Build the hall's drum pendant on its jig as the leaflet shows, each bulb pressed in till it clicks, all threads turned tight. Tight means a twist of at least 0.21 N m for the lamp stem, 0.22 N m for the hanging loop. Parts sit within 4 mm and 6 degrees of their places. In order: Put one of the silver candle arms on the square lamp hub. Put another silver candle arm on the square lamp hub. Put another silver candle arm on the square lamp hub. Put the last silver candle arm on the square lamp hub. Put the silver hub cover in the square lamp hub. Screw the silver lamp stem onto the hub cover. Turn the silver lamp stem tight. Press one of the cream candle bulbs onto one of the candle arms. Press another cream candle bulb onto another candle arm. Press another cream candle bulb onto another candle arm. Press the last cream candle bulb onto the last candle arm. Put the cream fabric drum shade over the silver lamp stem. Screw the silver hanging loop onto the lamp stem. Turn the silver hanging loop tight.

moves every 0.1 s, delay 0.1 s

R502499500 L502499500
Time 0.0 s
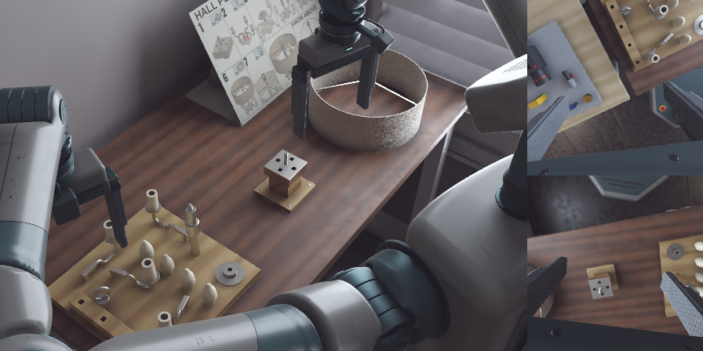C545 R532697478500600500416500445128e601643527 L436695398500600500583500555128e451634315

B500503505
B500511518
L500499498 B500520535
B499529550
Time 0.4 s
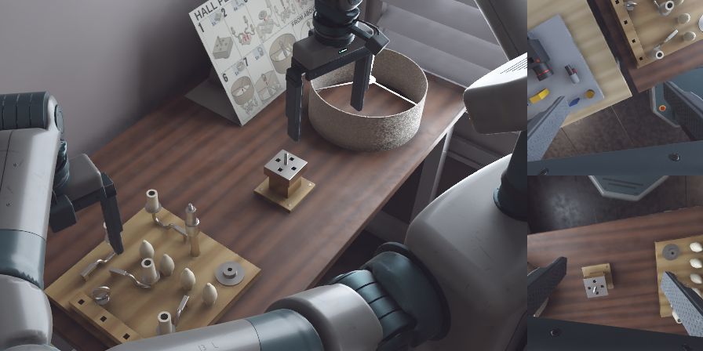C545 R525697473500600499420499441128e589643525 L433694388500600499580501559128e452634305

B498535560
R499499496 B498538564
B498536563
B499532556
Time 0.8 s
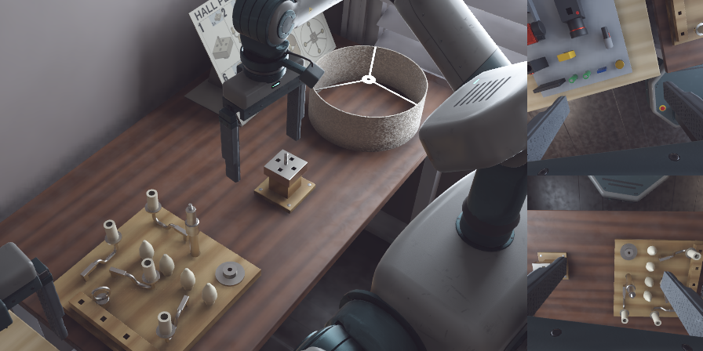C545 R496697448501600500432500427128e551642512 L421695348501600500568499573128e457634271

B499524544
B499515527
hold
hold
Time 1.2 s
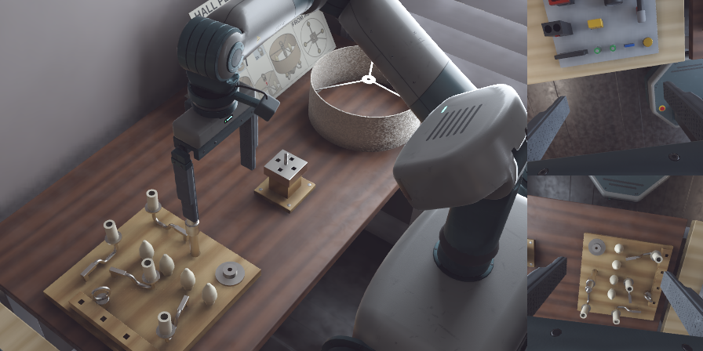C545 R485697435501600500439501421128e535643504 L420695329500600501561499579128e462633255

hold
hold
hold
hold
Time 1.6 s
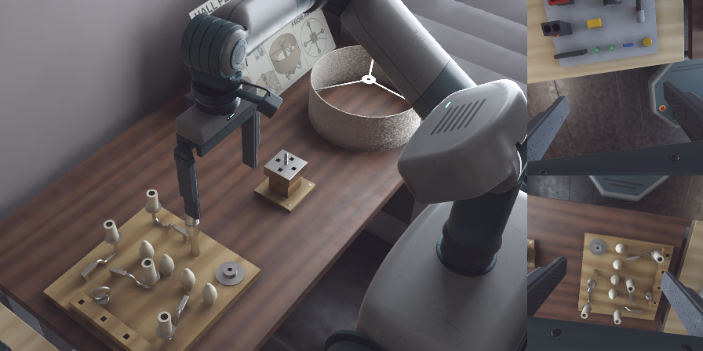C545 R486697436500600500439500421128e535643504 L420695330500600500561500579128e461634255

hold
hold
hold
hold
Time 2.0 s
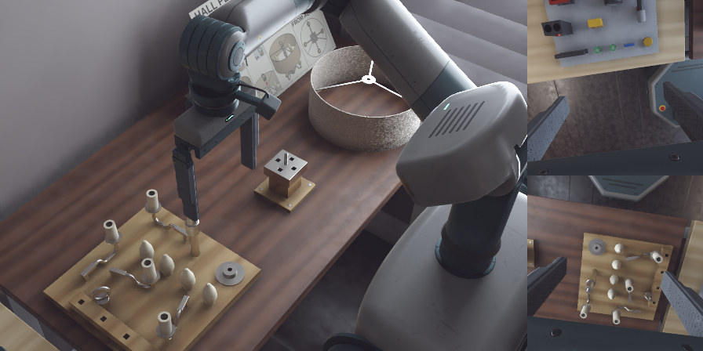C545 R486697436500600500439500421128e535643504 L420694330500600500561500579128e461634255

hold
R496504507500506500494
R490510515500513500480
R481520528500522501500
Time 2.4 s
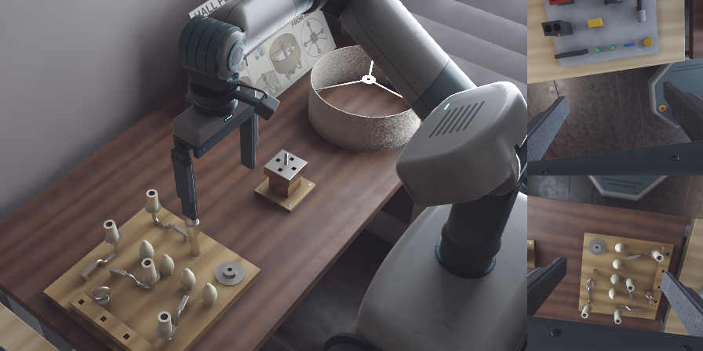C545 R484698438500600500434500425128e535644505 L420695329500600500561500579128e461634255

R474526536500530501466
R469531542501535502500
R467532544501537502460e503516509
R467533545501537502484e501516507
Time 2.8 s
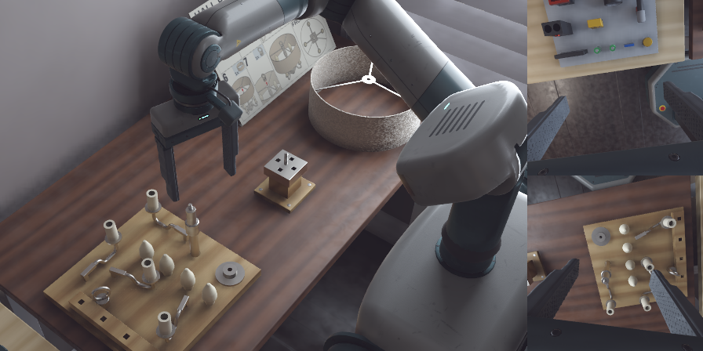C545 R474709451500600500411500455087e537649508 L420694330500600500561500579128e461634255

R466532546501538502479e500517506
R466533546501538502500e497518504
R466533546500538502486
R466533545500538503500
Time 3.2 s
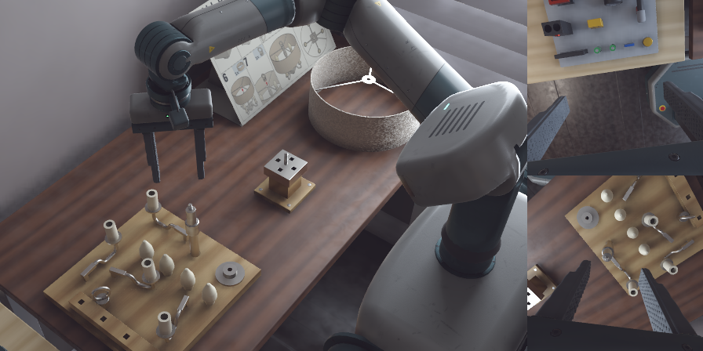C545 R462720467499600501400499499052e536655510 L420694330500600500561500579128e461634255

R466533545500538503488
R468535543501536503500
R470538540501533502494
R476543532501527502500
